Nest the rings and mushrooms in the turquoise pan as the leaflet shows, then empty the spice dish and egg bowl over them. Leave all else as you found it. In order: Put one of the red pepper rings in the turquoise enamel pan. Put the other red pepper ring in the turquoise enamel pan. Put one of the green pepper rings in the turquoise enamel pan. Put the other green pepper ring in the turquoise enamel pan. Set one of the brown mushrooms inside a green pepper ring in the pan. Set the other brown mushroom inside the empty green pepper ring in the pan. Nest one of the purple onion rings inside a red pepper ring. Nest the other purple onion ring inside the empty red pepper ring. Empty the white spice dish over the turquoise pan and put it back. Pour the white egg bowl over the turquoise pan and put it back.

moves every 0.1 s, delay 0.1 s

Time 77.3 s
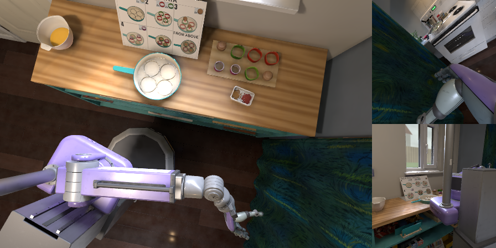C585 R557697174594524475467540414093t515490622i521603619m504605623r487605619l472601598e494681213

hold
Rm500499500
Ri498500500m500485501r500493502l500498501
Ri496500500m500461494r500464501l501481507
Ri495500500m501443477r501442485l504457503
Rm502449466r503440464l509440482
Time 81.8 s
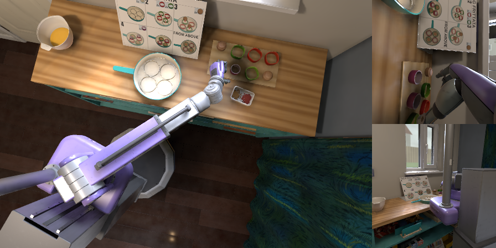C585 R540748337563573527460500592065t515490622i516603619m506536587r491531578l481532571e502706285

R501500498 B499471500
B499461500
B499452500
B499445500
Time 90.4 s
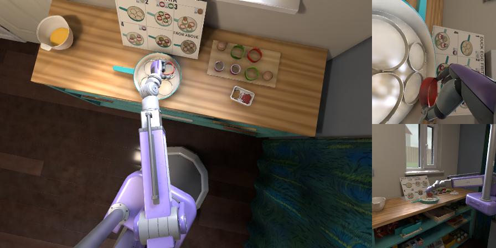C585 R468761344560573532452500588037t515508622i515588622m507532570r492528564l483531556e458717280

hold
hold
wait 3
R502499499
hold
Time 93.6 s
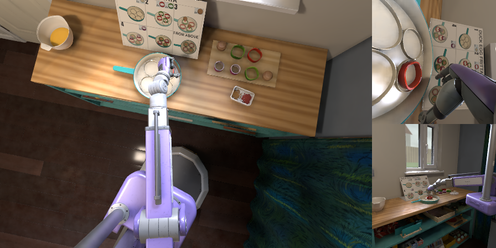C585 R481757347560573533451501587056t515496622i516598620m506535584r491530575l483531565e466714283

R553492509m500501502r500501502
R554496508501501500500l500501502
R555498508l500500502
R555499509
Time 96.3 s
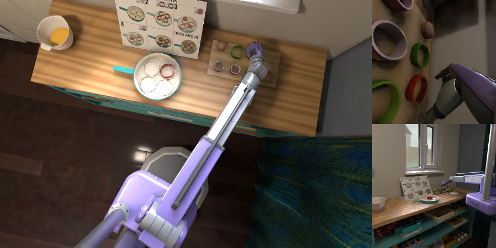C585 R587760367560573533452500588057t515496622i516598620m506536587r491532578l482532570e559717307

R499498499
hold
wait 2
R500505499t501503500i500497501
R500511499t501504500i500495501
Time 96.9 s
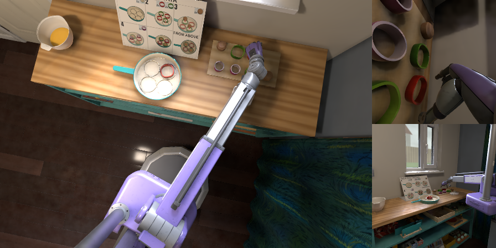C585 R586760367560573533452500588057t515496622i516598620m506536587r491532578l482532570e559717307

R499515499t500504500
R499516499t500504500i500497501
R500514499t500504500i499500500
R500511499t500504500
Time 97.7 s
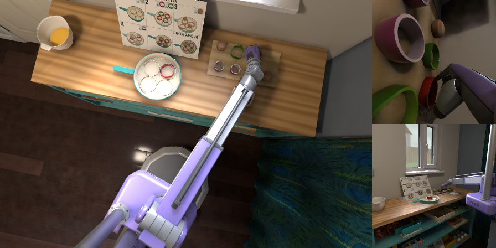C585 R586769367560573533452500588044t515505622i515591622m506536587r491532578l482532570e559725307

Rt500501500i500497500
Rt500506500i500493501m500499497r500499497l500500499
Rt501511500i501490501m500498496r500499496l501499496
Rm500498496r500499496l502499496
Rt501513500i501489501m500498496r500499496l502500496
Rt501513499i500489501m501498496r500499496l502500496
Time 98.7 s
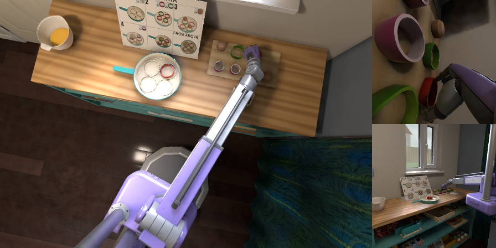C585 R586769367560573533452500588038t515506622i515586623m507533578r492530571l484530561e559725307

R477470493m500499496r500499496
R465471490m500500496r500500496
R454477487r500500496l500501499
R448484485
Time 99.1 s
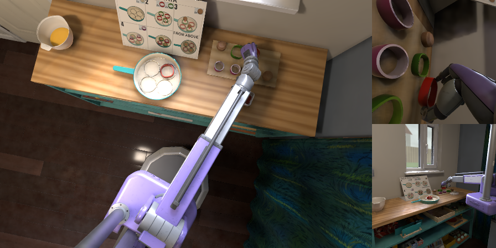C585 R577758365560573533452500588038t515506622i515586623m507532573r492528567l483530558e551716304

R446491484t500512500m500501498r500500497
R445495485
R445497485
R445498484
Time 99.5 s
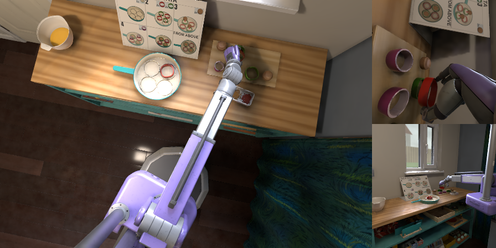C585 R555754359560573533452500588038t515506622i515586623m507533570r492529565l483531557e530712297

R445499484
R444499484
R444499484
R444499484
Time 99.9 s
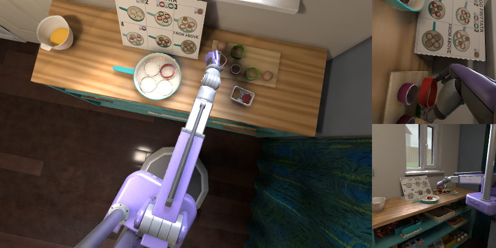C585 R532754353560573533452500588038t515506622i515586623m507533570r492529565l483531557e510711289

R446499485
R445499485
R445499484
R445499484
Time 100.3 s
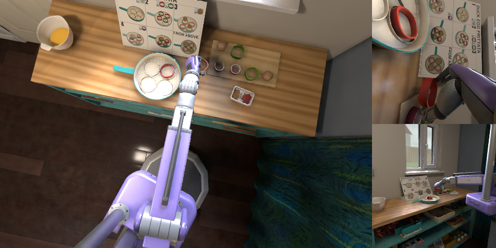C585 R509754346560573533452500588038t515506622i515586623m507533570r492529565l483531557e491711282

R445499485
R446499485
R445500484
R445500484500501501500
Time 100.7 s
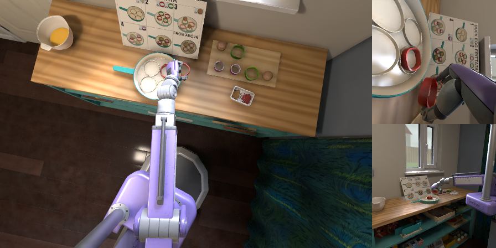C585 R486754340560573533452500588038t515506622i515586623m507533570r492529565l483531557e472710276

R445500484
R446501485
R446504485
R449507486
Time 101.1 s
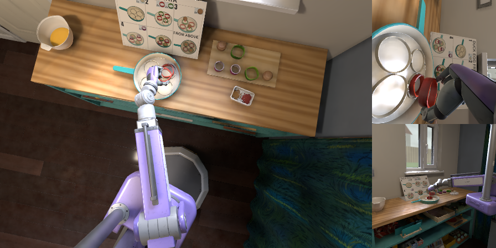C585 R460754333560573532453499588038t515506622i515586623m507533570r492529565l483531557e449711269

R455510487
R466514490
R479516494
R491512497
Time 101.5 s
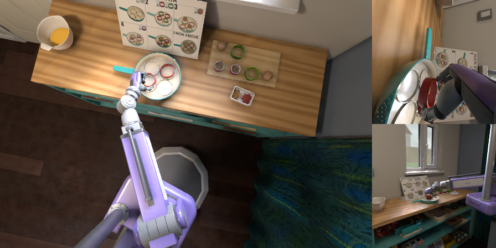C585 R444758329560573532453499588038t515506622i515585623m507533570r492529565l483531557e438714266

hold
R500501499
hold
Rt501514499i500492500r500500498
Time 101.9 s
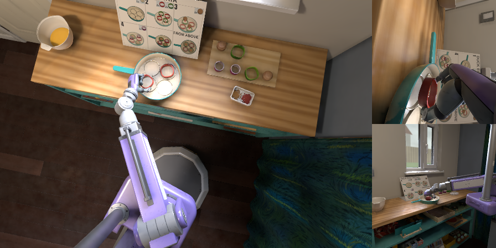C585 R441762328560573532453499588038t515506622i515585623m507533570r492529565l483531557e436717266

hold
hold
hold
R502499499
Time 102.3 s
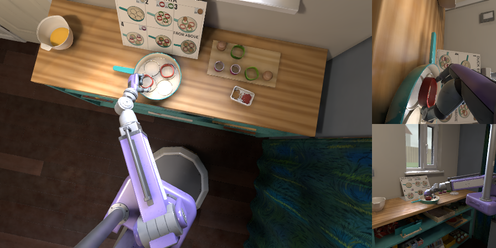C585 R441762328560573532453500588037t515507622i515585623m507533570r492528564l483531557e436717266

hold
hold
Rt501512500
hold
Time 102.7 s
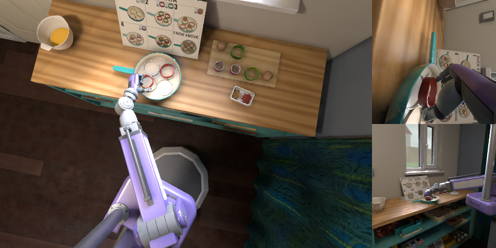C585 R441762328560573532453500588037t515507622i515586623m507533570r492528564l483531557e436717266

R501500500
R501506499
R501511498500499500500
R501514498
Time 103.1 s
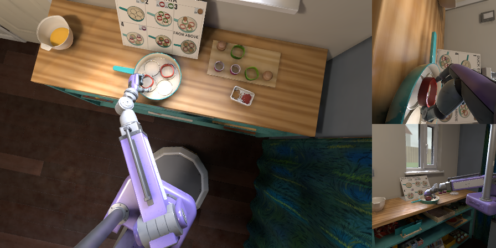C585 R442764328560573532453500588038t516507622i515586623m507533570r492528564l483531557e437719266

R501514499
R501513499
R501510499t499513499
R500505499
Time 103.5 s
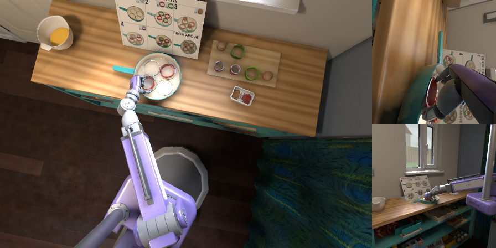C585 R442769328560573533452500588038t516507622i515586623m507533570r492528564l483531557e437723266

hold
Rt500512499
R501500500
hold
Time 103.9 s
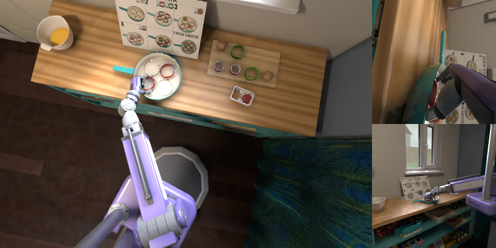C585 R442770328560573533452500588038t514507622i514586623m507533570r492528564l483531557e437724266

Rt501506500i501496500r500500499
R501498500t500501500i500501500r500500501l501500500
Rt500499500r499500500l500500499
R501498499i500501500r500500499l499500500
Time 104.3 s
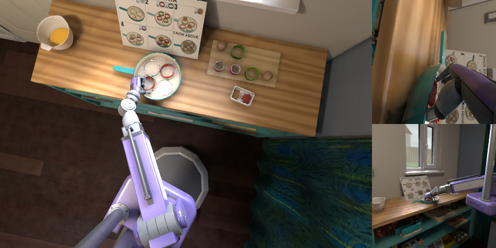C585 R442770328560573533452500588038t514506622i515586623m507533570r492528565l483531557e437724266

R500497499t500499500i500501500r500500499l500500501
R500496499t500499500i500501500l500500501
R501492499t500495500i500505499m500500501r500500501
R502484500t500493500i500508498m500501508r500501505l500500505
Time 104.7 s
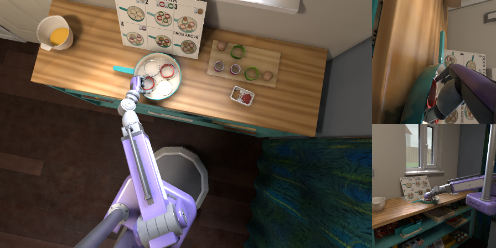C585 R441769328560573533452500588041t514504622i515588622m507533570r492528565l483531556e437723266

R506474501t501491500i501510498m500502509r500501506l500500509
R512465502t501495500m500502509
R524467504500499500500m500502508r499502506l500501507
R538478508m499502507r499502505
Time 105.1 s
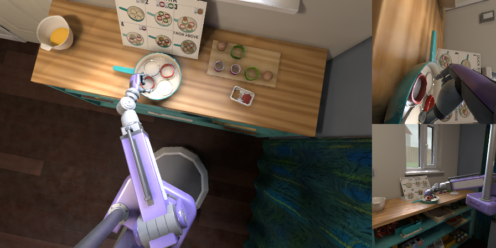C585 R444760328560573533452500588055t515496622i515598620m507534579r492529571l482531564e439715266

R550489511500498500500r499501503l500502504
R554496512m500501503r500501503l500501502
R555498512501498500500r500500502l500501502
R555499511m500500501
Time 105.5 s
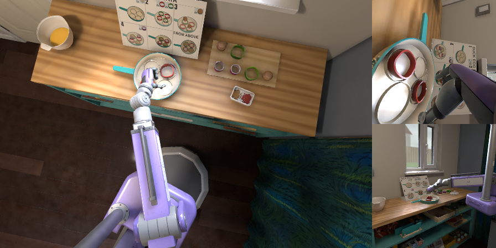C585 R462754333558574534450500587057t515495622i516599620m506536586r491531576l482532568e454710268

R555499510500498500500
R556500510l500500501
R557499509500498499500
R557499508
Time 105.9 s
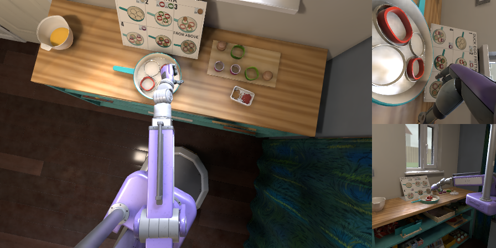C585 R485754338557574535447500585057t515495622i516599620m506536587r491531578l482533569e473710273

R555499507500498500500l501500501
R556499506500498500500
R557499505
R556499503501498499500
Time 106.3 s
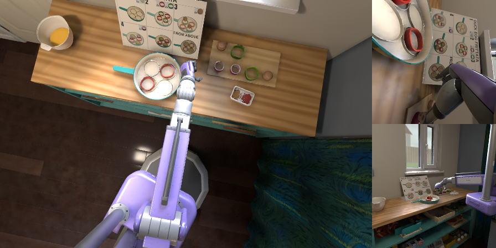C585 R508754341556574537445500584057t515495622i516599620m506536587r491531578l482532570e493710276

R555499502
R556499502500498500500
R557499501500498500500
R557499500500498500500
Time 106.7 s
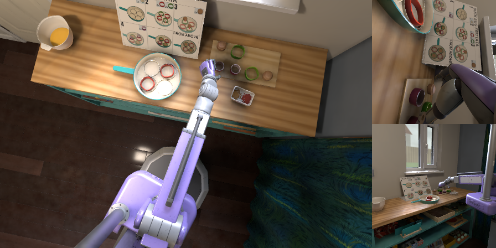C585 R531754343555574539443500582057t515495622i516599620m506536587r491531578l482532570e513711279

R557499499500498500500
R556499498
R557499497500499500500
R556499496500498499500
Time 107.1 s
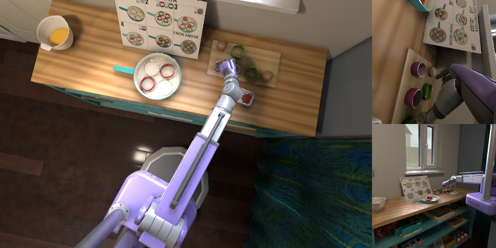C585 R554754343553574540440500580057t515495622i516599620m506536587r491531578l482532570e534711281

R553501496500498499500
R548505496500498500500
R537510497
R521514497
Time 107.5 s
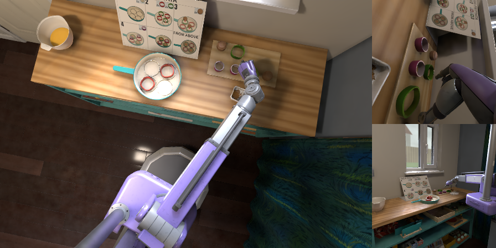C585 R578756342552574542438500578057t515495622i516599620m506536587r491531578l482532570e558713281

R508512498
hold
hold
hold
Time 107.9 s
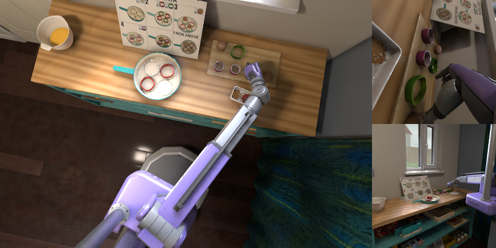C585 R582760342552574542438500578057t515495622i516599620m506536587r491531578l482532570e560716281

hold
hold
R499499499
hold
R499499499
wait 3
R500505499t500503500i500497501
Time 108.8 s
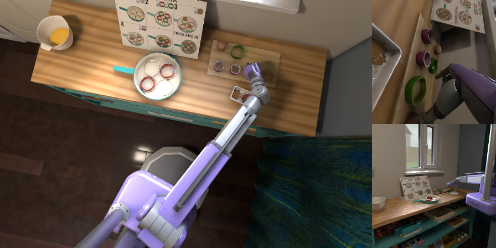C585 R582760342552574542438500578057t515495622i516599620m506536587r491531578l482532570e559716281

R500512499t500504500i500495501
R500517499t500504500
R500517498t500504500i500497501
R500515498t500504500i500501500
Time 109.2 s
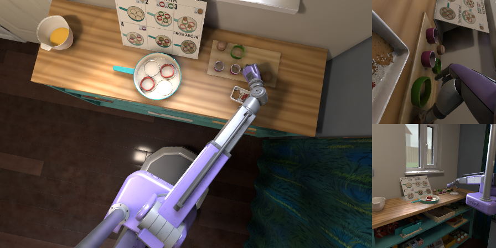C585 R582765342552574542438500578051t515499622i516594621m506536587r491531578l482532570e560720281

R500511499t500504500i499500500
R500505499t500504500i500497501
Rt500504500i500496501
R500500499i500496501
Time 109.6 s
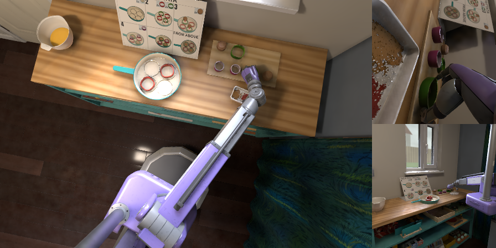C585 R582769342552574542438500578045t515504622i515592622m506536587r491531578l482532570e560724281

Rt500501500i500498500
Rt500506500i500494501m500499498r500499497l501500499
R500499499t501511500i501489501m500498496r500499496l501499496
Rt501511500m500498496r500499496l502499496
Rt501512500i501490501m500498496r500499496l502499496
Rt501518499i500486501m501498496r500499496l502500496
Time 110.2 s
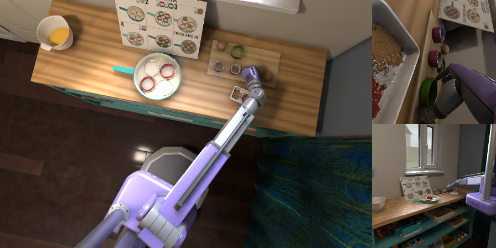C585 R582770342552574542438500578042t515505622i515589622m506534583r492530575l483531566e560724281

Rm501499496r500499496l501499496
Rm501499496r500499496l501499496
Rt501516499i501486501m500499496r500499496l500499496
Rm500499496r500499496
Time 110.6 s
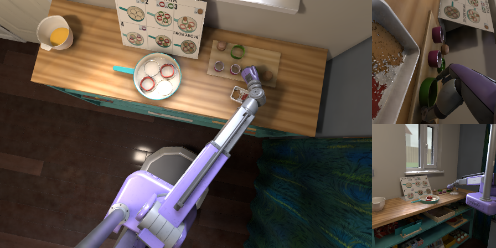C585 R582770342552574542438500578039t515506622i515589622m507533578r492529571l484530561e560724281

R499494499m500499496r500499496
R497485499500499500500m500499496r500500496l500501499
R490477497500497500500
R480471495500494500500m500500497r500500497l500501499
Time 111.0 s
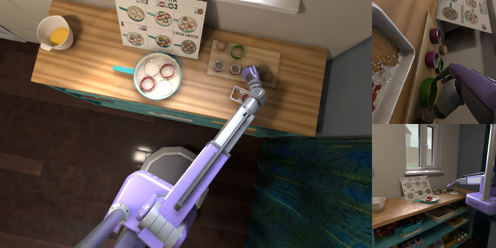C585 R581766341552574542437500578039t515506622i515588622m507531573r492528567l483530558e559722281

R468472493500491500500
R458477492500488500500m500501498r500500497
R452484491500486500500
R448489490500485500500
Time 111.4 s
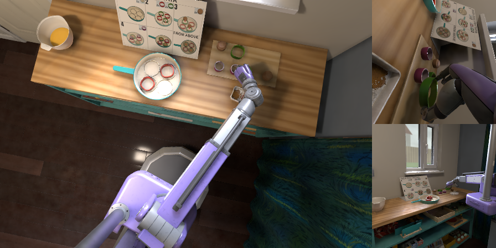C585 R564755339545574550425500566039t515506622i515588622m507532570r492528565l483531557e549712277

R448494490500485500500
R447497489500485501500
R447499490500484501500
R447500490500484501500
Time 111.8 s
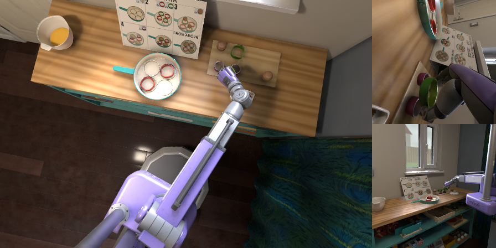C585 R544754335535574557414501551039t515506622i515588622m507532570r492528564l483531557e540711274

R447500490500484501500
R447500490500484501500
R448499490500485501500
R447499490500485501500
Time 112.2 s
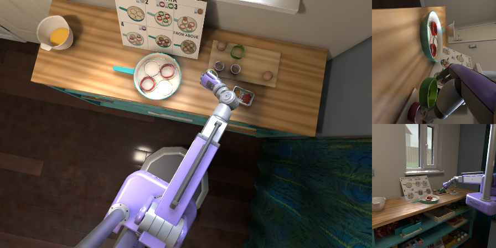C585 R522754332521574564405500531039t515506622i515588622m507532570r492528564l483531557e528710272

R447500490500484500500
R448500491500484500500
R448500491500484501500
R447501491500484501500
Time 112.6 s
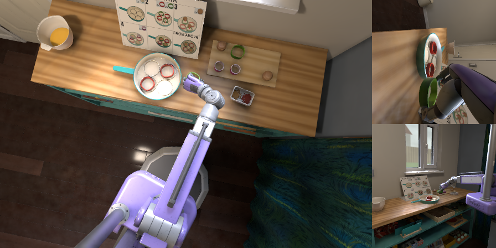C585 R496754327505574567400501507039t515506622i515588622m507532570r492528564l483531557e512710271

R448503491499485501500
R448505491499485501500
R451508491500485501500
R457512492500487501500
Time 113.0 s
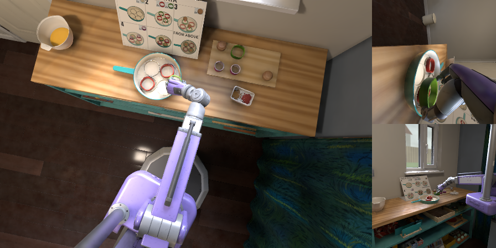C585 R477756324493574566401501489039t515506622i515588622m507532570r492528564l483531557e503711273

R469514494500490501500
R482515496500494501500
R492512498
R498505499500499500500
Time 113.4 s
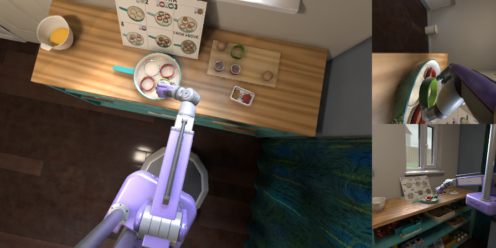C585 R465762322485574565403500477039t515506622i515588622m507532570r492528564l483531557e495716274

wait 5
R501499499
hold
hold
R501505499
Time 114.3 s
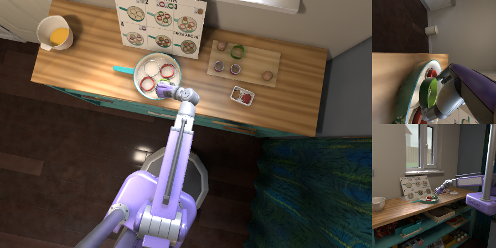C585 R465762322484574565403500476039t515506622i515588622m507532570r492528564l483531557e494717275

R501511499
R501514499
R501513500
R501512500
